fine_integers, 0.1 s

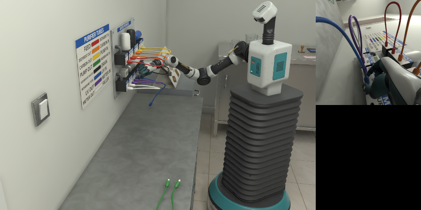R 668 -393 1032, 80 -16 -59, 51 70 50, 9, tips 15 30 123, 17 63 124, 6 45 63, -10 43 56, -22 42 51. Base. Camera 1393 1347 1668, -41 -82 -40, -90 44 0
66751,-39310,103206,9184,20091,2631,890,1482,2980,12304,1671,6268,12390,609,4471,6320,-1036,4297,5595,-2211,4213,5092,0,0,0

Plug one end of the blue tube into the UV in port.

65978,-39392,103581,9231,20075,2613,1700,1485,2369,12406,1578,6838,12485,609,4320,7137,-1034,4123,6127,-2115,3972,5433,7,-7,0
